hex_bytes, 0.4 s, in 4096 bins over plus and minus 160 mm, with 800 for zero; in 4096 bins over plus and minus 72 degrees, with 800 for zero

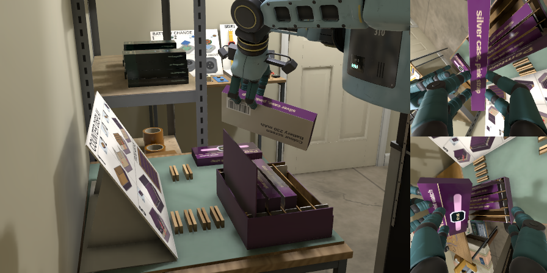R 112 252 1009, -8 81 -58, 2 58 82, 112, tips 19 -64 131, 19 64 131, -19 64 131, -19 -64 131. L 92 223 886, 2 86 51, -46 46 -76, 21, tips 19 18 130, 19 -19 130, -19 -19 130, -19 18 130. Base. Camera 525, -1 34 94, 100 2 0

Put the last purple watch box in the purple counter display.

83BDF77FB56D77A6D9000800800800800800800800800800800800800A585D5B325CA921B81F2C800800800800800800800800800800800800800800800
